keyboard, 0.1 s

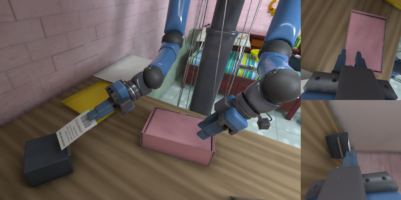R -154 341 382, -78 33 -53, -27 -94 -19, 0. L 176 364 364, -55 82 17, 30 0 95, 28. Base. Camera 1300, 3 58 81, 100 -5 0

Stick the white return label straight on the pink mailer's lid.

R> d21 w7 q3 x1
